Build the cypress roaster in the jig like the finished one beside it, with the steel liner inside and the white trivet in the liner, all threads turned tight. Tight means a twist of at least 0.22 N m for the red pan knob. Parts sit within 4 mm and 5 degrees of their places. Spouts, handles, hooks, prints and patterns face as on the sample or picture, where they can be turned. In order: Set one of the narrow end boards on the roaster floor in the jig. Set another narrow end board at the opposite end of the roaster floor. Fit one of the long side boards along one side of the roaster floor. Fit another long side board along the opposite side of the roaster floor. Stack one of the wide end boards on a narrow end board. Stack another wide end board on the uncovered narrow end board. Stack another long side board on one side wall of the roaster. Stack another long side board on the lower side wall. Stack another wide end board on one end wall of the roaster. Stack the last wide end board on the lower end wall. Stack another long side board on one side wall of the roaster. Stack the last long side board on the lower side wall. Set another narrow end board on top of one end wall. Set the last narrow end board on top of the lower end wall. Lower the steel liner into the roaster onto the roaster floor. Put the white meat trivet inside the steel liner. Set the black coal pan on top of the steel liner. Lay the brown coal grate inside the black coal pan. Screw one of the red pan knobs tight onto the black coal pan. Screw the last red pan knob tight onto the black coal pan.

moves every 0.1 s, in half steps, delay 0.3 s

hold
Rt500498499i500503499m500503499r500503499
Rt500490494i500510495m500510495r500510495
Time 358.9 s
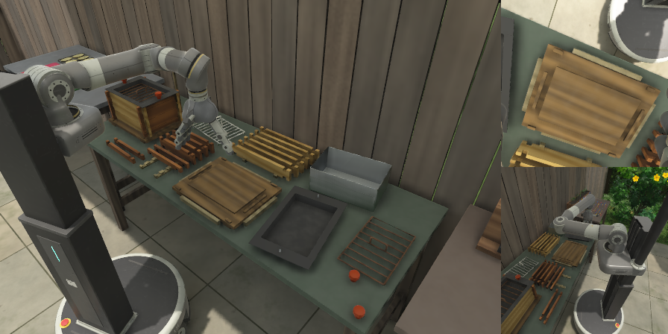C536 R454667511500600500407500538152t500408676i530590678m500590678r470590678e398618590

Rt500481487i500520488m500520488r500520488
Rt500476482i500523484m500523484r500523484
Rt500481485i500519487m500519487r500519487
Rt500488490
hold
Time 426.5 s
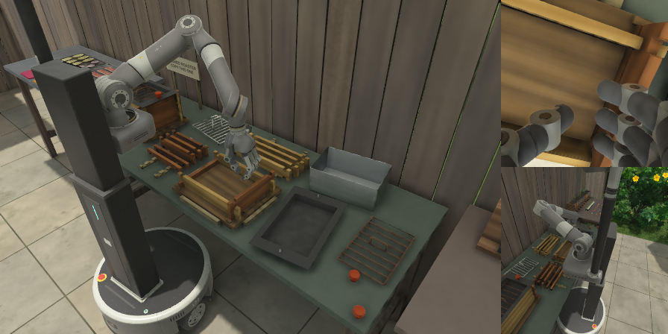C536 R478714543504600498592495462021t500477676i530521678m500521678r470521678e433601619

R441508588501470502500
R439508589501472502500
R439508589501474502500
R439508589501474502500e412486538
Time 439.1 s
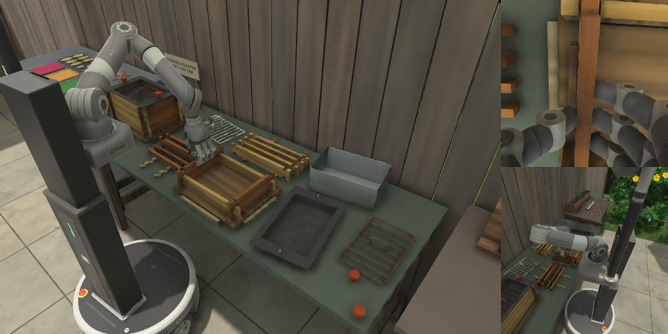C536 R436723574503600497575496434013t500480676i530517678m500517678r470516678e365609630

hold
Rm500501500r500502500
Rt500499500i500501500m500501500
Rt500499500
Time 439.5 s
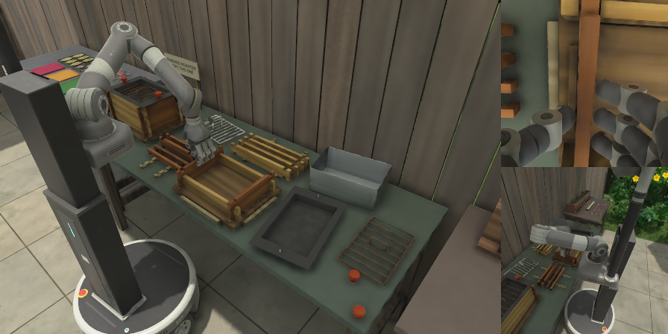C536 R436724574503600497575496434020t500477676i530521678m500521678r470521678e365609630

Rt500499500m500501500
Rt500499500
hold
R500490500
R499472498
R508460503498492501500
R521460510498476501500
R544470520500464500500
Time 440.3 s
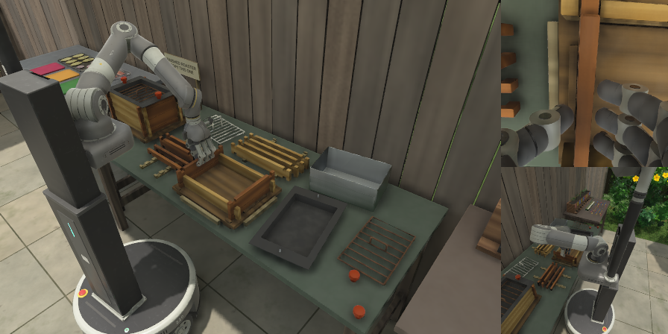C536 R436722574503600497575496434021t500477676i530521678m500521678r470521678e364607629

R573484533501458502500
R590498540501458502500e559502488
R595506542501462502500e563514491
R593510543500462500500e563516488
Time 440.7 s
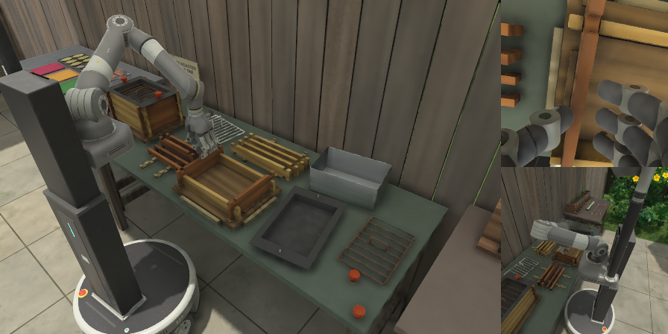C536 R443714577503600497586496450021t500477676i530521678m500521678r470521678e368601626

R591512544502458499500e563516484
R590512542502454499500e564516481
R592512541502454499500e565518478
R593510543502454499500e566522476
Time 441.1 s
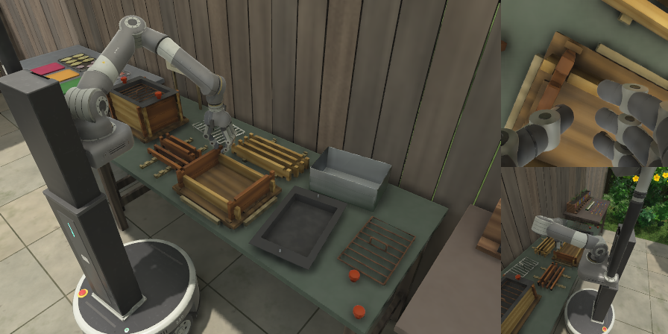C536 R466716587502600498598498483021t500477676i530521678m500521678r470521678e382604623

R593512543500454500500e567528473
R591512544500456500500e568530470
R591512544502454499500e569536468
R590512542502456499500
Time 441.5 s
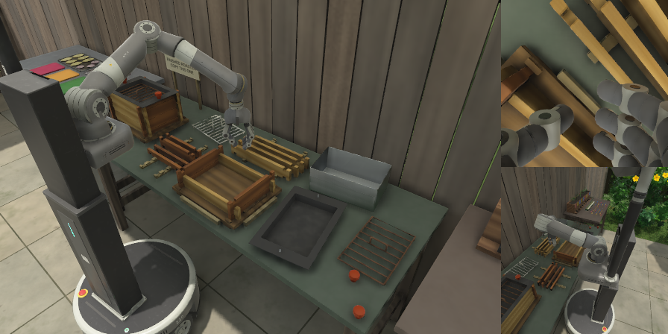C536 R484718595502600499599498514021t500477676i530521678m500521678r470521678e397609618

R592514541502464499500
R587516539502466499500
R573520535502466499500
R564522530502466499500
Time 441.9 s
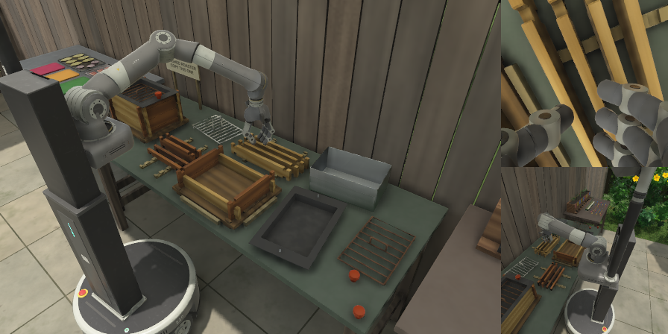C536 R507721606500600500588500548021t500477676i530521678m500521678r470521678e413619609

R547526523502468499500
R530528514502472499500
R513518509502482499500
hold
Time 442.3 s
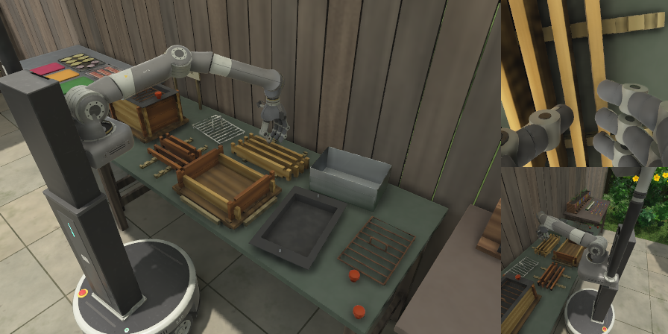C536 R520725612500600499574501567021t500477676i530521678m500521678r470521678e426632598

hold
hold
R500516500
R499530498
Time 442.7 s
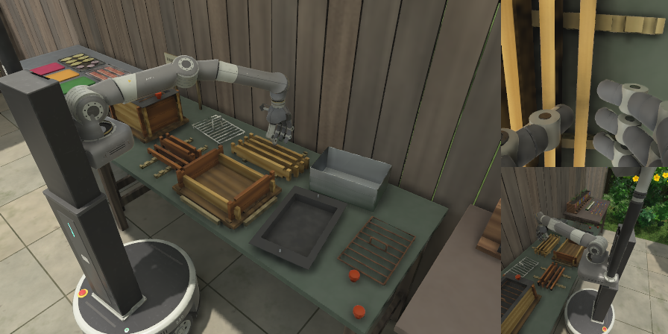C536 R522728613500600500567500575021t500477676i530521678m500521678r470521678e428634595

R499536498
R500530500
R500518500
hold
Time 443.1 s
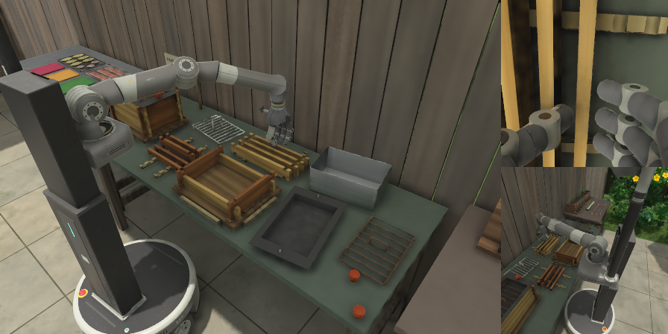C536 R522733613500600500567500574021t500477676i530521678m500521678r470521678e429637595

hold
hold
R500500500t500505500i500495500m500495500r500494500
hold
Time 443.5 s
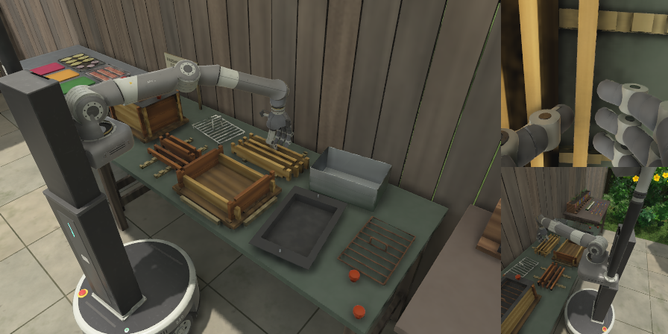C536 R522736613500600500567500575021t500477676i530521678m500521678r470521678e429639594

Rt500505500i500495500m500494500r500494500
Rt500498500i500495500m500494500r500494500
Rt500501500i500499500m500499500r500499500
Rt500512496i500496498m500496498r500495498
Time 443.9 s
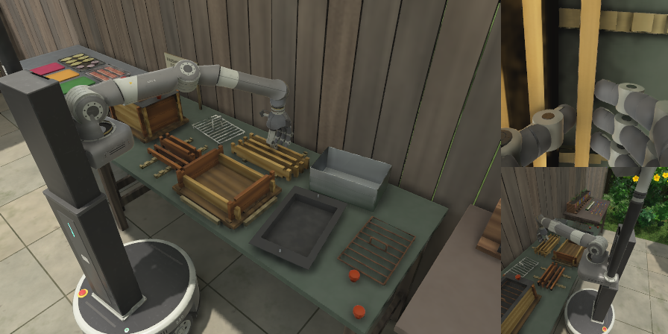C536 R522736613500600500567500575013t500480676i530517678m500516679r470516679e429639594

Rt500523490i500491496m500491496r500491495
Rt500529485i500486494m500486494r500485493
Rt500527486
Ri500485494m500485494r500484494
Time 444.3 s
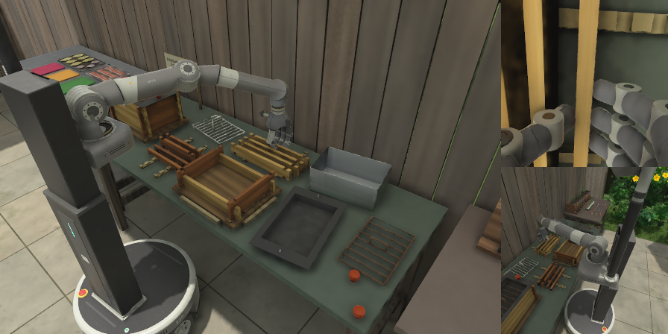C536 R522736613500600500567500575010t500482675i530515678m500515678r470515678e429639594

Rt500526487
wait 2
R499482498
R499462498e494482510
R496442497
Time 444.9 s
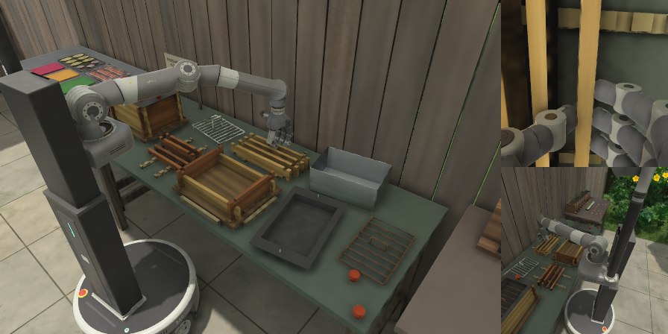C536 R523736613500600500567500575009t500483675i530515678m500515678r470515678e429639594

R491432496
R481424480
R467424465
R453436447500500500500
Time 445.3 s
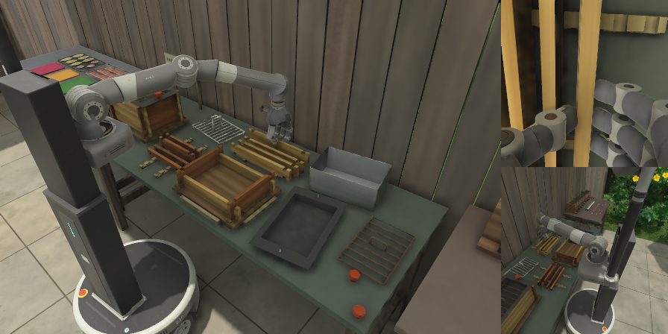C536 R521723612501600500567499575009t500483675i530515678m500515678r470515678e427631597

R443456437500500500500e451424527
R436472431500500500500
R435478429
R435478428500500500500
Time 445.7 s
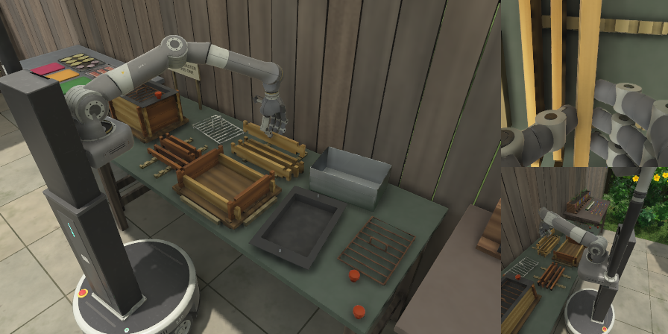C536 R511711600501600502567498574009t500483675i530515678m500515678r470515678e417613603

R436480427e465442497
R436480427e469450496
R435482429e470450490
R438486430500502500500e475452486
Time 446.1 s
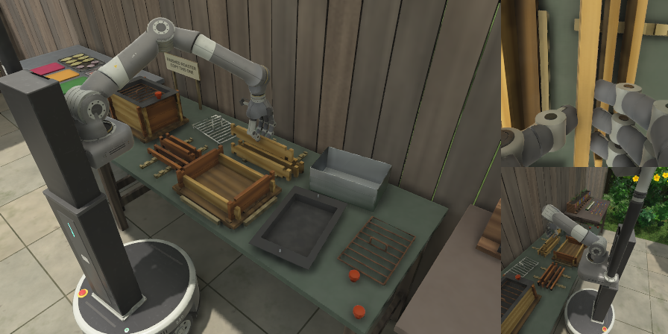C536 R496707584502600502567497574009t500483675i530515678m500515678r470515678e408598604

R443494435e482462487
R458506452
R477518471
R491514487
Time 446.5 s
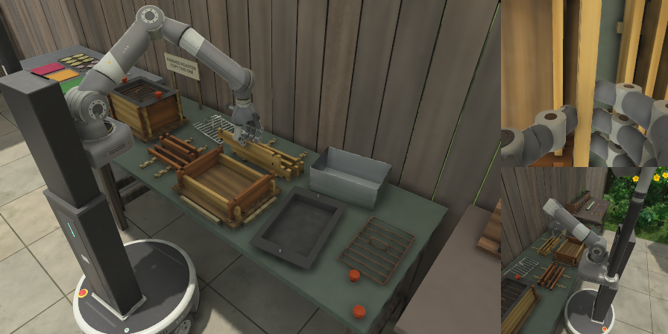C536 R483705570503600503567496574009t500483675i530515678m500515678r470515678e403587601

hold
R498498501
hold
hold
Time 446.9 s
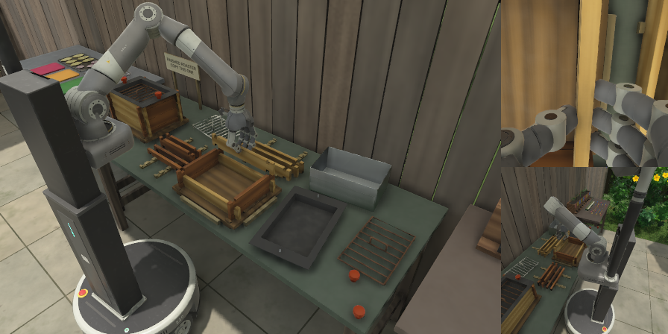C536 R481707567502600503567496574009t500483675i530515678m500515678r470515678e403587600

hold
R500502500502498499500
R500506500503498496500
R501508497504498496500
R501508497
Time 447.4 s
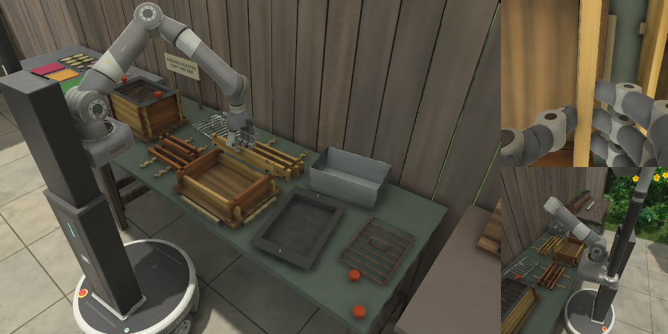C536 R481707568502600503567497574009t500483675i530515678m500515678r470515678e403587600

R500508500
R500510500
R500510500
R500508500
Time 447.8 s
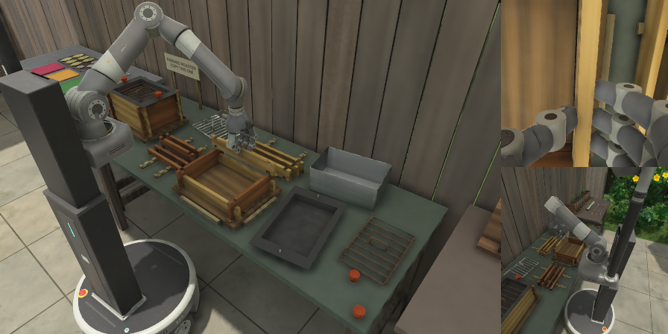C536 R482709567504600505566493575009t500483675i530515678m500515678r470515678e404586599

R500508500
R500508500
R500508500
R500508500
